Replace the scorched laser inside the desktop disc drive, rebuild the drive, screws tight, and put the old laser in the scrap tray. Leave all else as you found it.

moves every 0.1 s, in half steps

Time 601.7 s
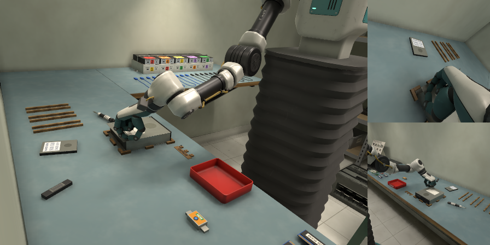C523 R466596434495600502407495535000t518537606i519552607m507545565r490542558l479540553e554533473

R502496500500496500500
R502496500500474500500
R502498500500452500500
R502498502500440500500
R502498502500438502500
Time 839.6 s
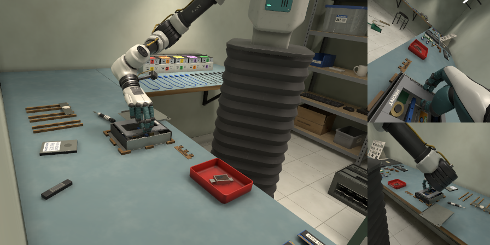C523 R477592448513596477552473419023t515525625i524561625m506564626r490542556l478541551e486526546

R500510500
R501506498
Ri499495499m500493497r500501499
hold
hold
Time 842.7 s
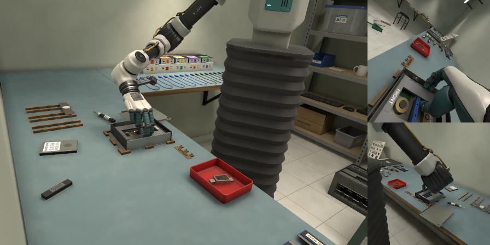C523 R477596448513596477553473419030t515521625i524565626m506566625r490543556l478541551e489528544

Rt500501500m500504501
hold
Rm500505501
hold
Rm500505501
hold
Rm500505502
R502492497m500506502
R502482497
R502466497
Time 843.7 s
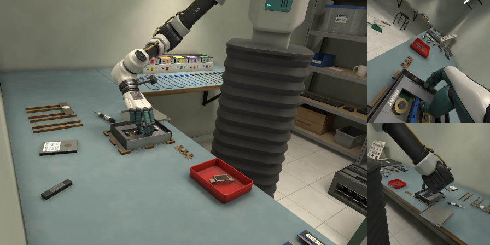C523 R477595448513596477552473419032t515522625i524566626m506571626r490543556l478541551e488527545

R503454500
R502448501t500502500i500503500m500498499r500499502l500499501
R502452501m500496499r500498506l501498505
R501468498t500502500m500496499r500499505l500499504
Rm500498499r500499503l500499503
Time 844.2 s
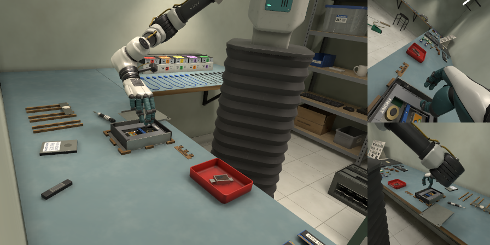C523 R477584448513596477553473419031t515524625i524569626m506570626r490541560l478540555e482519549

Rt500501500r500500502l500500502
Rr500500502
R496498502502502501500t500495500i500505500m500505500r500500502l501500502
R459496516513516503500r500500502
R418494533526530505500m500504500r500500502l500500502
R397496544531538506500r500500502l500500502
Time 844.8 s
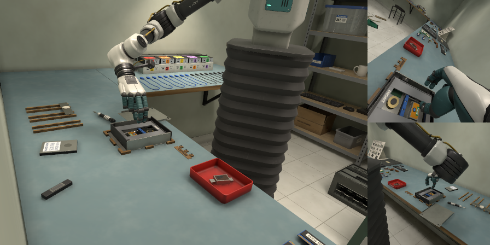C523 R468584452510598485544482412039t515520625i524574626m506574625r490541564l479539558e478515550

R396498548528540507500
R395498552525542507500r500499501
R397498554523542506500
R397498556521546506500
R397498559519548508500
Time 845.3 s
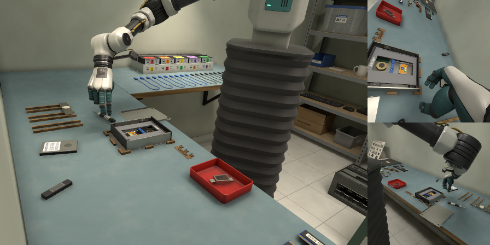C523 R440584467503600505507505400040t515519625i524574626m506574625r490540566l478539559e471502552

R398498562518550506500
R399498563513552506500
R400496569509556505500
R402496570505558507500
R405496573502560507500
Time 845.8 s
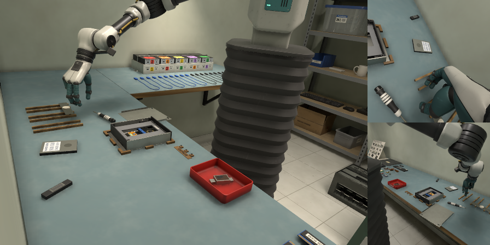C523 R412584485505599514459515410040t515519625i524574626m506574625r490540566l478539559e469496552

R405498575498564506500
R407498577492568504500
R417502573488566503500
R450518547492542504500
R486530517498516503500
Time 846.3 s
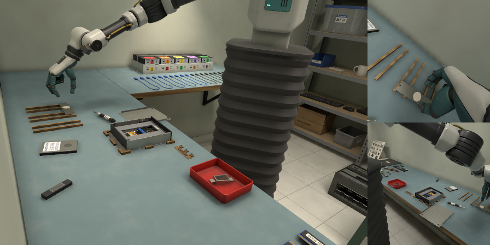C523 R389586503507600505418509443040t515519625i524574626m506574625r490540566l478539559e471502550

R504522498
R507506495
hold
hold
R506496499
hold
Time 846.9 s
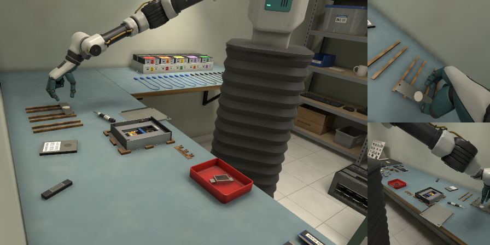C523 R389589502507600505417508444040t515519625i524574626m506574625r490540566l478539559e473506548

R507494501
R508494499
hold
hold
hold
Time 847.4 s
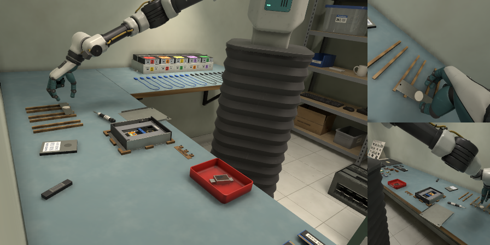C523 R390589502507600505418508444040t515519625i524574626m506574625r490540566l478539559e473506549

R504532501
R504564501
R508560496
R507528495
R506506499
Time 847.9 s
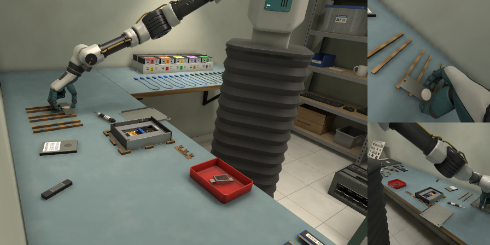C523 R390601502507600505418508444040t515519625i524574626m506574625r490540566l478539559e476515538

hold
hold
hold
hold
R506492499
hold
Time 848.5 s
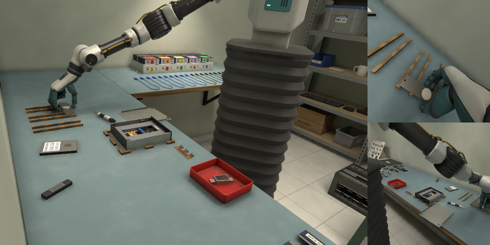C523 R390601502507600505418508444040t515519625i524574626m506574625r490540566l478539559e476516538

hold
hold
Rt500506500i500494500m500495500
hold
Ri500494500m500495500
Rt500505500i500494500m500495500
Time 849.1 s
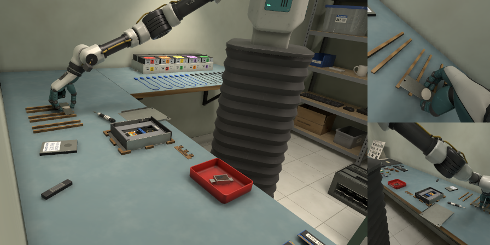C523 R390600502507600505418508444030t515524625i524569626m506569625r490540566l478539559e476516538

Rt500500499i500499500m500495500
Rt500501500i500498500m500499500
Rt501506499i499496499m500499499
Rt501511498i499494498m500498498r500500498l501500498
Rt501514497i499493498m500495498r500500497
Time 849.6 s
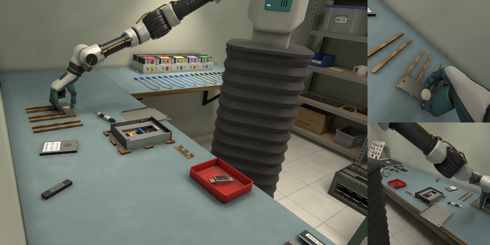C523 R390600502507600505418508444027t515525625i524566626m506567625r490540565l479539559e476515538

Rr500500497l501500497
Rr500500497
Rr500500497l500500498
Rr500500497l500500498
hold
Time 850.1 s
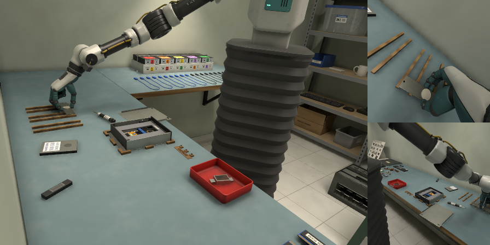C523 R390600502507600505418508444026t515526624i524566626m507567625r490540560l479539555e476515538

Rr500501497l500501498
R506492499
R506488499l500501498
R504478501r499501498l500501498
R504466501
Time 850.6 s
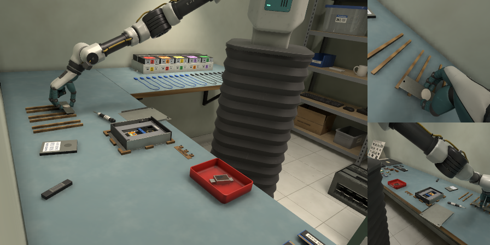C523 R390598502507600505418508444026t515526624i524566626m507567625r490541557l478541552e476515540

R504454501
R504442501r500502499l500501499
R506450499
R507472498
hold
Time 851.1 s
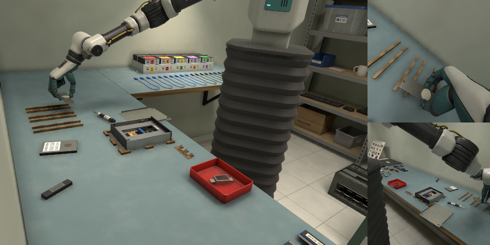C523 R390589503507600505417508444026t515526624i524566626m507567625r490543556l478542551e472506549

hold
hold
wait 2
R504496501
hold
R506496499
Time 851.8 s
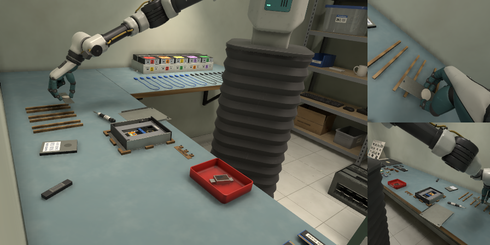C523 R390589502507600505418508444026t515526624i524566626m507567625r490543556l478542551e472506549

hold
hold
R503476500
R510460497503498500500
R545464482516480500500
R584482467530460501500
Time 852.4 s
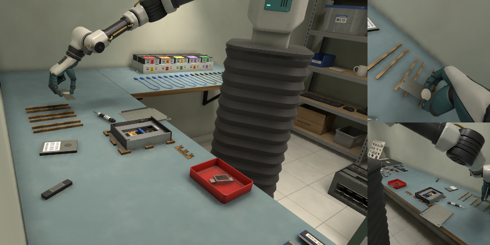C523 R393585501506599509421511440026t515526624i524566626m507567625r490543556l478542551e470498553

R605492460534452499500
R605494460531456499500
R601496462523464500500
R598496463517468501500
R595496463512474501500
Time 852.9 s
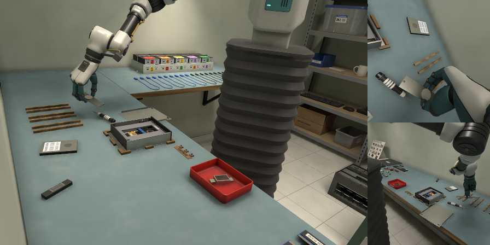C523 R419584492497594534447528420026t515526624i524566626m507567625r490543556l478542551e468490555

R592496463506480499500
R591496465500486500500
R587496464497490500500
R581496465493496499500
R580496463488500499500
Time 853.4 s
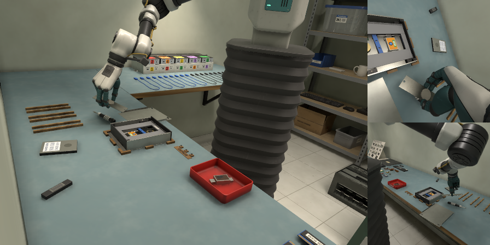C523 R441584482492594534457527414026t515526624i524566626m507567625r490543556l478542551e473499559

R576496465487506500500
R571496464486512499500t503512497
R568496465484516498500
R564498467484518498500
R562498467482522496500
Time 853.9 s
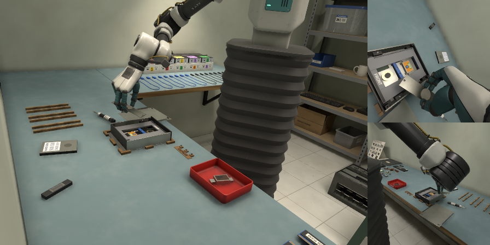C523 R460584473496598521448516416026t516526624i524567626m507567625r490543556l478542551e487519562

R558498469484526495500
R552498472485528496500
R548498472488528496500t500512497
R545498475491530495500
R542498479492530497500
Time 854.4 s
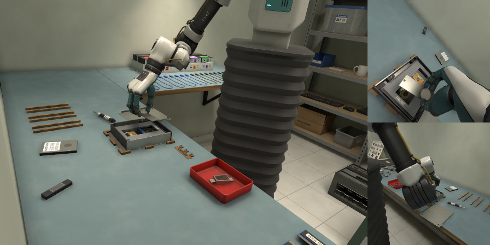C523 R473584465504600509429509431026t516526624i524567626m507567625r490543556l478542551e508537557

R538500484494530498500
R533504488497528498500
R522516492500520497500
R508526496
R501520498500500500500
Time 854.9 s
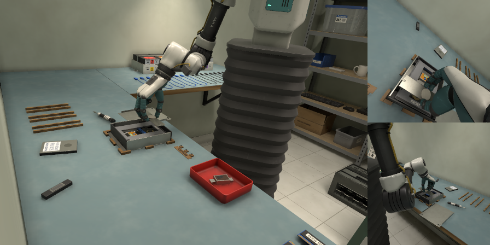C523 R480587463507600505416509446026t515526624i524567626m507567625r490543556l478542551e524546550

hold
hold
hold
hold
R501498498
R501502498
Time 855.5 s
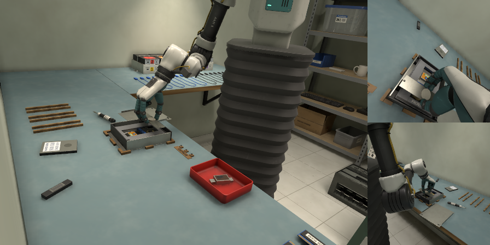C523 R480588463507600505417508445026t515526624i524567626m507567625r490543556l478542551e524546550

R501510498
R500514497500498500500
R498516499
R498512499499498502500
R501510498
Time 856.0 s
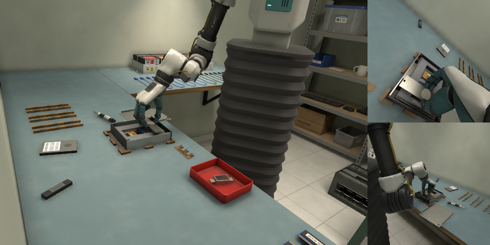C523 R480592463507600504417508444026t515526624i524567626m507567625r490543556l478542551e524546550

R501506498
hold
hold
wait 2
R501498498
R500500497
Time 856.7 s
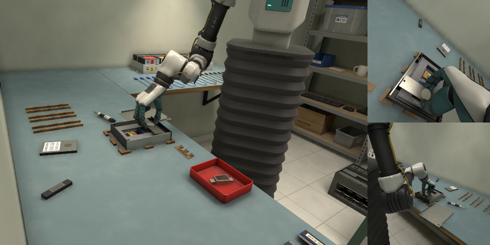C523 R479593463507600504417508444026t515526624i524567626m507567625r490543556l478542551e525546550

hold
hold
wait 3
R502502497
R502504497
hold
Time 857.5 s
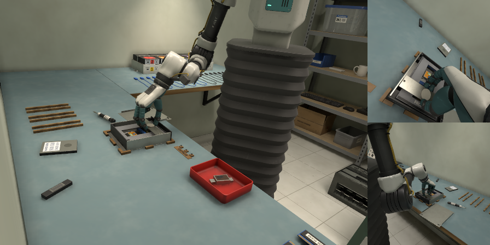C523 R479594462507600504417508444026t515526624i524566626m507567625r490543556l478542551e525546550

hold
R501498498
Rt500512497i500494498m499496499
hold
R501502498
R501504498
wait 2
R501500498t500509498i499495499m500497499
Rt500503500i500498500m500499500
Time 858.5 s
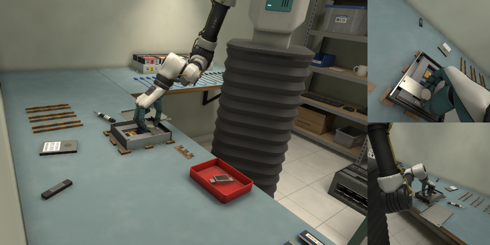C523 R479595462507600504417508444028t515525625i525567626m506567625r490543556l478542551e525546549

Rt500499500i500501500m500501500
Rt500497500i500503500m500503500
Rt500496500i500505500m500505500
hold
hold
Ri500501500r500499504l500498503
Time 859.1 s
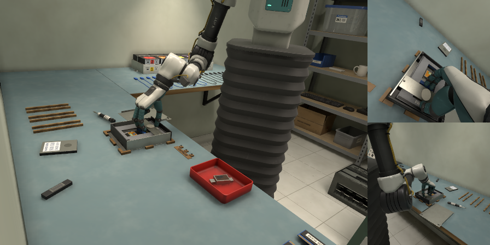C523 R479595462507600504417508444037t515521625i525572626m506572625r490543556l478542551e526546549

Rl500499503
Ri499501500r500498507l501498505
Rl501499503
Rr500501503
Rr500500502l500500502
R501496498r500500502
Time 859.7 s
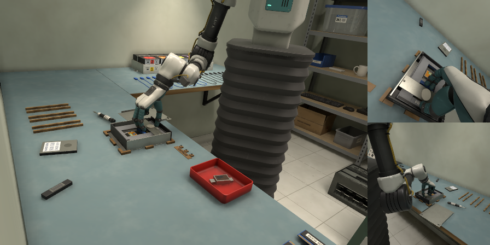C523 R479595462507600504417508444037t515521625i524573626m506572625r490541563l478540556e526546549

R501490498r500499503l500500502
R501480498r500499501l500500502
R501466498r500499501
R501454498
R501448498l501499501
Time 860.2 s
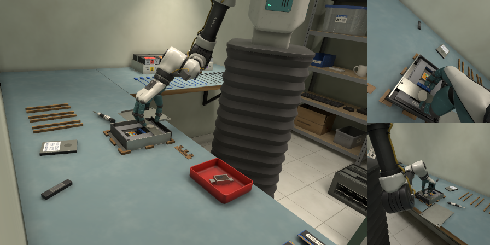C523 R479589462507600504417508444037t515520625i524573626m506572625r490540566l478540559e523546550

R501452498
R501470498
hold
hold
R511496476488468503500t500506500i500494500m501495500
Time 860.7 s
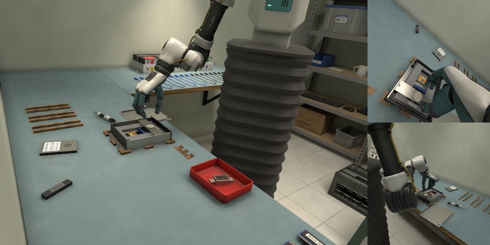C523 R479583462507600504417508444037t515520625i524573626m506572625r490540566l479539560e521545550

R522496456475436506500
R524496453467428510500t500506500i500494500m500495500
R522498459464432510500t500502500i500498500m500499500
R515498468463440512500t501509498i499495499m500495499r500501498l500500499
R505498474462450513500t500505499i500497499m500497499r500501500
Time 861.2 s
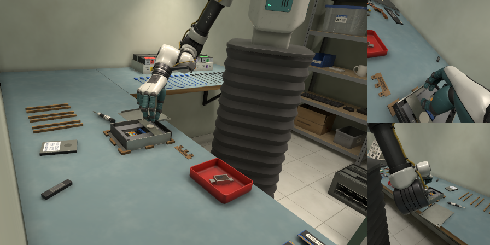C523 R484582451503598479461482410023t515528624i523565625m507566625r490540566l479539560e512537561

R492500484459462513500t501511497i499493498m500494498r500501498l500501498
R478500493458474515500t499497501i501502501m500501501r500500501l500500501
R465500503458488515500m500502501l500500501
R461500507456496514500
R464502517457500512500i500501500
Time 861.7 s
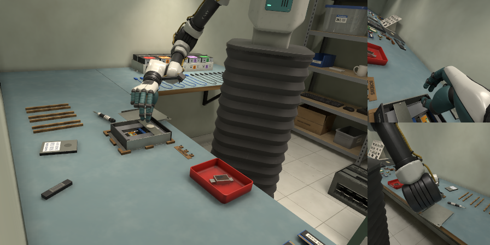C523 R477582449498584445484445418020t515530624i524565626m506565625r490540566l479539560e506531567

R462502526456506514500t500499500
R461500540455512515500
R459500546458518518500
R474500530473512512500
R491498508
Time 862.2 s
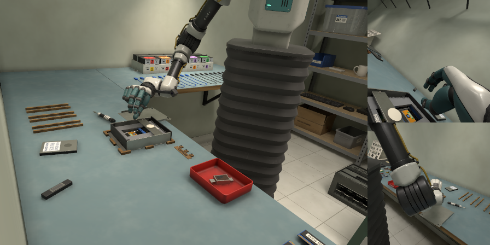C523 R466582458482558421487419443022t515529624i524565626m506565625r490540566l479539560e510533568

hold
hold
hold
hold
B500501497
B500505489
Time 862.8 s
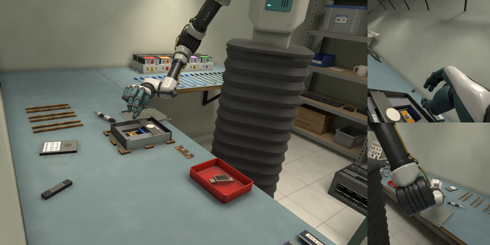C523 R466582458482558420487418444022t515529624i524565626m506565625r490540566l479539560e511533568

B501511477
B502517465
R507494498 B503522454
B504526445
B504530437
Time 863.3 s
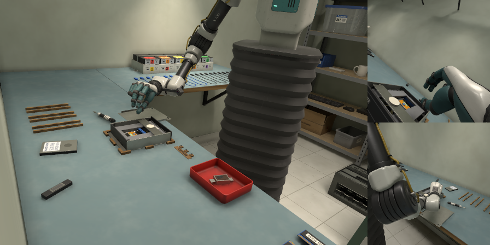C523 R468582472470558424479418446022t515529624i524565626m506565625r490540566l479539560e528533574

B505533431
B505535425
B506535423
B506535424
B505536425
